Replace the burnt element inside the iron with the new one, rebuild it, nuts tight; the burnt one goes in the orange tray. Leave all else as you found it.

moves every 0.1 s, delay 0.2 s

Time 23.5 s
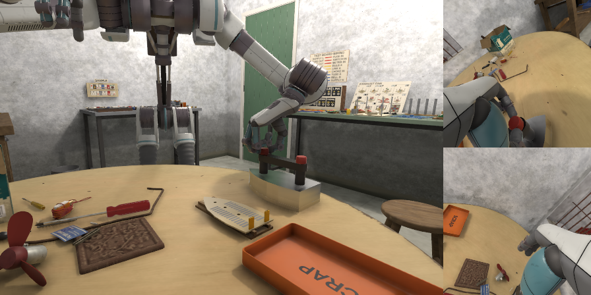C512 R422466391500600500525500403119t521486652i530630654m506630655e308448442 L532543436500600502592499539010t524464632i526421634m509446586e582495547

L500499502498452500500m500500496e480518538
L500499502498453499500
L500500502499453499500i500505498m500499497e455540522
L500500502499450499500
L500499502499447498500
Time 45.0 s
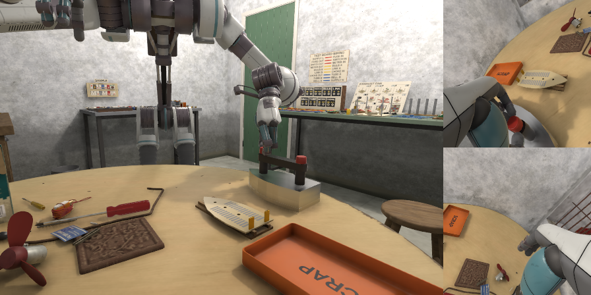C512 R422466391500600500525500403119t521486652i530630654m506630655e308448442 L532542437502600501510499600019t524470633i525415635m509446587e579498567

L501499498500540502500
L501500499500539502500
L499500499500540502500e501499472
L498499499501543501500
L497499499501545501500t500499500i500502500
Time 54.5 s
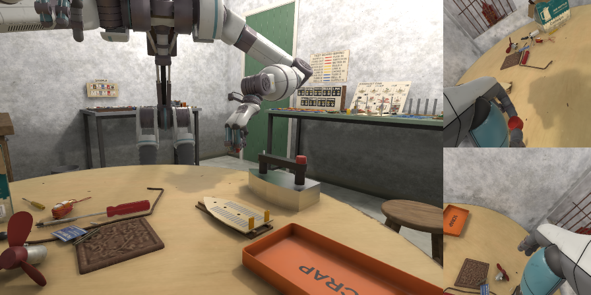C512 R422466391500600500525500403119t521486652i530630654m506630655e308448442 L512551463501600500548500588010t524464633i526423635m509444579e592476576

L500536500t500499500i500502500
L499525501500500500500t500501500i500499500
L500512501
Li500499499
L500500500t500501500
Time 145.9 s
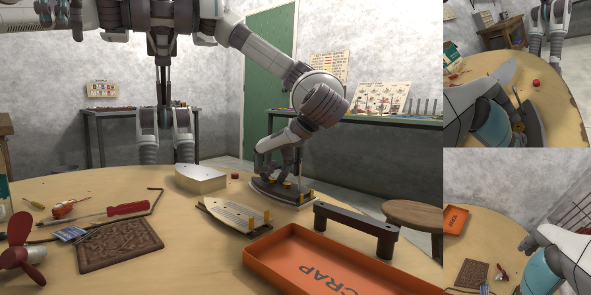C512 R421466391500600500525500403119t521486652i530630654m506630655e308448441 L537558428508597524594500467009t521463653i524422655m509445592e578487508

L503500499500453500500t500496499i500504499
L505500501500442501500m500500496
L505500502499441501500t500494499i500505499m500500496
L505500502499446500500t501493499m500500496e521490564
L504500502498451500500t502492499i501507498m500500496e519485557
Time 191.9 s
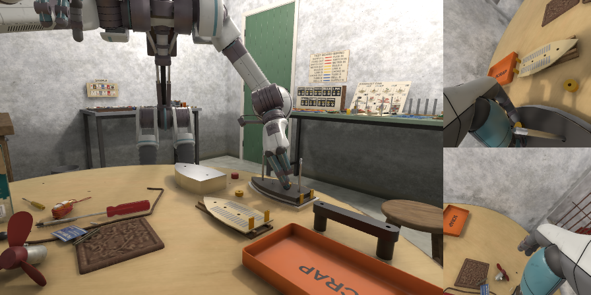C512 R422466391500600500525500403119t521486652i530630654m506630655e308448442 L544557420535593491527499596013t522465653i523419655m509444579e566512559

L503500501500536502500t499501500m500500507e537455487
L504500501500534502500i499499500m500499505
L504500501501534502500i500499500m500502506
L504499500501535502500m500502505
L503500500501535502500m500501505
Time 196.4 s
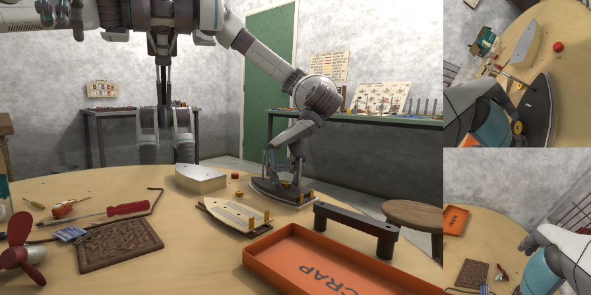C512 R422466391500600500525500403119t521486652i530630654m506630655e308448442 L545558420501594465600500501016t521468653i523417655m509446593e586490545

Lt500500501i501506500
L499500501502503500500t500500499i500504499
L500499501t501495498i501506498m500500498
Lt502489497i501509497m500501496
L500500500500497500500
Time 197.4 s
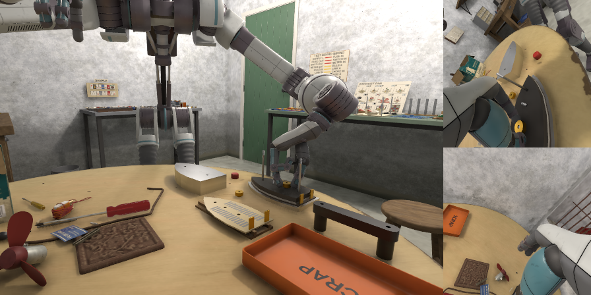C512 R422466391500600500525500403119t521486652i530630654m506630655e308448442 L544558420495594467598500482007t520462653i524424655m509446587e584491538

L497499500498460500500m500500496e480526536
L497499500498460500500e467538532
L497499500499460500500m500500496e463539524
L497498499499460499500
L497499499499459499500e446547509
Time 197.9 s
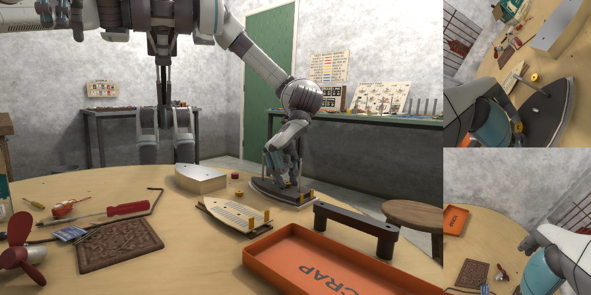C512 R422466391500600500525500403119t521486652i530630654m506630655e308448442 L545558420520594473581500558008t520463653i524424654m509446582e578500557

L498499498499457499500t505489497i501509498m500498499
L498498498499455498500
L498498497500454498500t504491498i501508498m500499500
L498499498500466498500t501496499i501504499m500501500
L498499499500483498500t499500500i500500499
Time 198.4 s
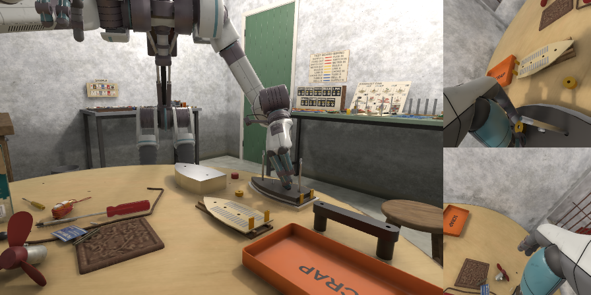C512 R422466391500600500525500403119t521486652i530630654m506630655e308448442 L545558420532594494517500599008t521462653i524423655m509444579e549523559

L499499500500494498500t499501500m500501500
L499499500i500499500
L499499500500512499500t500501500
L499500501500532500500t500502500i500498500
L501500503500544500500t500504500i499497500
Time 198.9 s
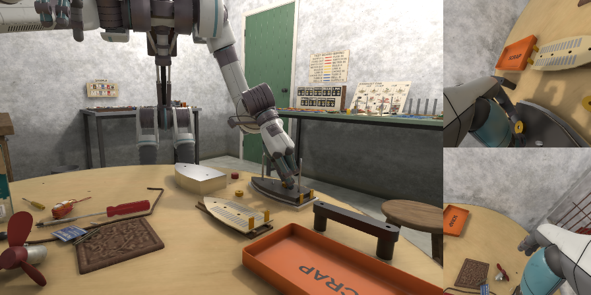C512 R422466391500600500525500403119t521486652i530630654m506630655e308448442 L545557420533594505485500599010t520464653i523422654m509445579e533531554

L503500504500545501500t500504500
L503501503500543502500t501502500i500497500m500501503
L503501502500542502500i500498500m500500507e560449497
L503500502500541502500m500499509
L503499502500540502500t501499500m500500508e536463483
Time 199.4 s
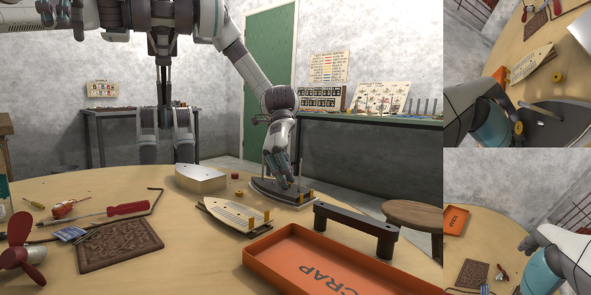C512 R422466391500600500525500403119t521486652i530630654m506630655e308448442 L544558420531593482553499585017t520469653i523418655m509446579e566511561

L504500502501540502500i500499500m500500503
L503500501501540502500m499500503
L504499499501541502500m499500503e503494466
L503500499501545501500t501496500i500504500m500500504e497499458
L502500499501551501500t500493500i500507500m500500503
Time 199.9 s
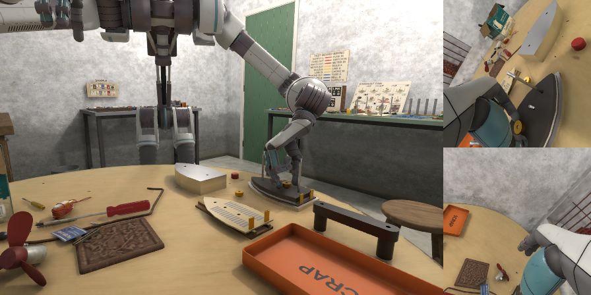C512 R422466391500600500525500403119t521486652i530630654m506630655e308448442 L545558420510594466597499526017t521468653i523416655m509446589e583494551

L502499499502545501500t501495500i501510500
L501499498502525500500t500496500i501505500
L500500499501509500500t500499499i500502499
L501499501501503500500t500495498i500505498m500500498
L500500501501491500500t500491497i501509497m500501496
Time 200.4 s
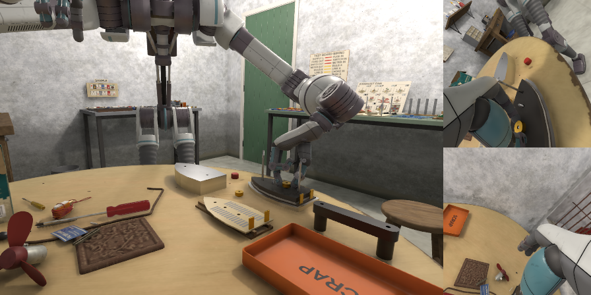C512 R422466391500600500525500403119t521486652i530630654m506630655e308448442 L545558420484594469589500454009t522463653i524422655m508446593e581493530

L498500500500466499500t501489497i502510497
L497500501500451499500t501491498m500500496
L498499501499452500500m500500496
L498499500498456500500t502491498m500500496
L498499499498458500500m500500496e490513537
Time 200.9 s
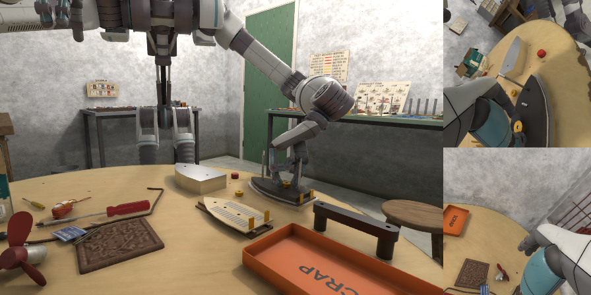C512 R422466391500600500525500403119t521486652i530630654m506630655e308448442 L545558420498594467600499491007t520461652i524423654m509446589e582494541

L498499499498459500500e479525532
L498499499498460500500m500500496
L498499498499460500500e463536518
L498499498499459499500t503491498m500500496
L499499498499457499500
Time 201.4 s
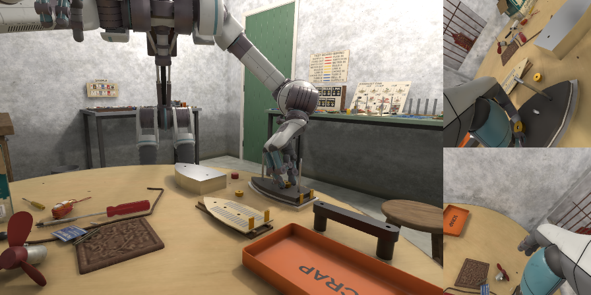C512 R422466391500600500525500403119t521486652i530630654m506630655e308448442 L544558420522594475577500564007t520461653i524423654m509446583e576503559

L499499497499455498500m500499498e427550494
L499499497500454498500
L500499498500460498500
L500499499500477498500
hold
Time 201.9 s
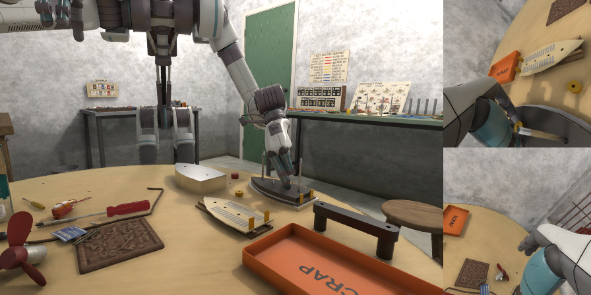C512 R422466391500600500525500403119t521486652i530630654m506630655e308448442 L545557420532595498507500600007t521462653i524423654m509445579e543526558

hold
hold
L499499500500498499500t501494499i500505499
L499499500500497499500t500499500i500501500
L500499500500497499500t500501500i500499500
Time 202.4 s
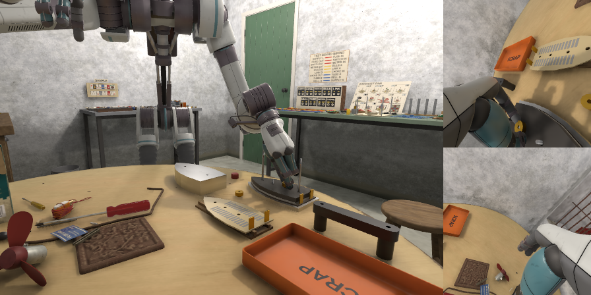C512 R422466391500600500525500403119t521486652i530630654m506630655e308448442 L545557420533594504487500599007t522462653i524423654m509445579e533531554

L500499500500500500500
L500500501500517500500t500501500
L500501502500535500500t500501500i500499500
L501501503500543501500t500503500i500497500
L502501503500544501500t500504500i500497500
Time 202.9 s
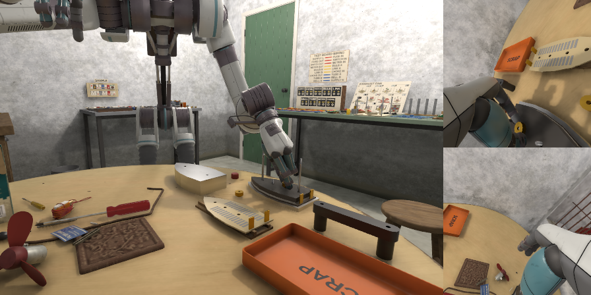C512 R421466391500600500525500403119t521486652i530630654m506630655e308448442 L544557419535594502494500600010t521464653i524421655m509445579e536530556

L502500502500543502500
L502500502500542502500i499498500m500501505e560449497
L503500502500540502500m500500507
L503500502500540502500m500500507e535465483
L503500502501540502500i499499500m500500507
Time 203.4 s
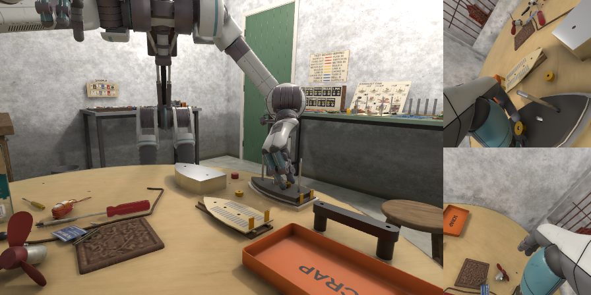C512 R422466391500600500525500403119t521486652i530630654m506630655e308448442 L544557420528593477567499574016t521468653i524418655m509445580e572506560

L503500501501540502500m500500507
L503499500501541502500t500499500m500500506
L502500500502546501500t500495500i501504500
L502500499501552501500t500492500i501507500
L502499498501542501500t500495500i501510500
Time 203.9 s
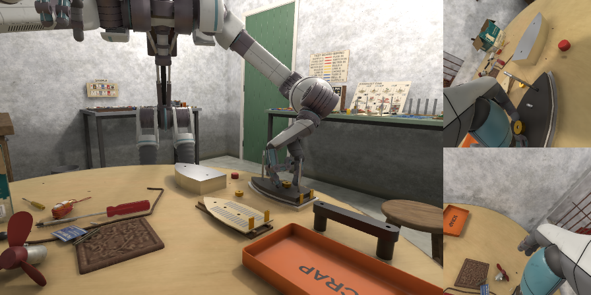C512 R422466391500600500525500403119t521486652i530630654m506630655e308448442 L545558420504593465600499509016t521468653i523416655m509446592e583494548

L501499499502521501500t500501500i500505500
L500500500502507500500t500498499i500502499
L500500500501502499500t501493498i501505498m500500497
L499500500500486499500t501492498i501506498m500501496
L498500501500462499500t500496499i500503499
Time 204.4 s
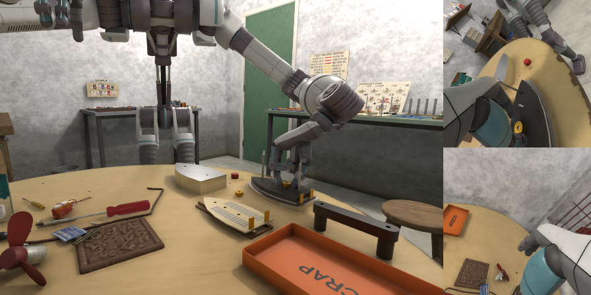C512 R422466391500600500525500403119t521486652i530630654m506630655e308448442 L545557420483594469589501454010t521464653i523422655m509446593e581493530

L498500502500450500500t500495499i500504499m500500496
L498499501499451501500t500495499i501506498m500500496
L497499500498455500500t501493499i501508498m500500496e493511542
L497499499498458500500t502492499i501509498m500500496e480523537
L497499499498460500500t502491498i501510498m500500496
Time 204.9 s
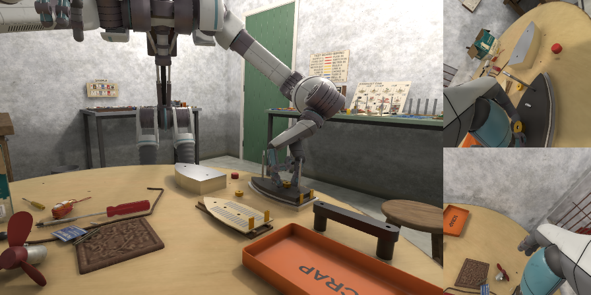C512 R422466391500600500525500403119t521486652i530630654m506630655e308448442 L544558420505594467599499514008t520462653i523422655m509446587e583494547

L498499499499460500500m500500496e469531522
L498499499499459499500t502490497m500500496
L498499498499458499500m500499497e443547509
L498499498499457499500
L498499498499456498500
